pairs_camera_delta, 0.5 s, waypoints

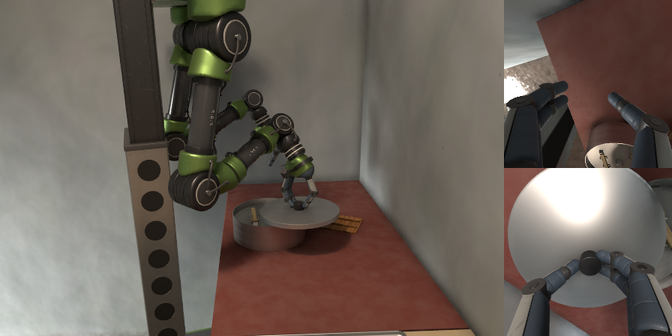R 146 106 1318, 4 96 29, -82 -14 56, 22, tips 0 -19 144, 12 20 146, -12 21 147. L 35 -31 1692, -13 92 37, 93 24 -27, 58, tips 0 38 145, 12 -37 147, -12 -37 147. Base. Camera 1448, -3 -95 -30

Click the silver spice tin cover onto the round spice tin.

R: position x=-88 y=-18 z=+75 rotation rx=-0.5 ry=-22.0 rz=-6.2 grip=-14 thumb thumb_x=+0 thumb_y=+15 thumb_z=-6 index index_x=+0 index_y=-12 index_z=-4 middle middle_x=+0 middle_y=-14 middle_z=-5 | L: position x=+1 y=+0 z=+0 rotation rx=-0.1 ry=+0.3 rz=+0.0 grip=+1 thumb thumb_x=+0 thumb_y=-1 thumb_z=+0 index index_x=+0 index_y=+0 index_z=+0 middle middle_x=+0 middle_y=+0 middle_z=+0 | base forward=+0 left=+0 turn_left=+0.0
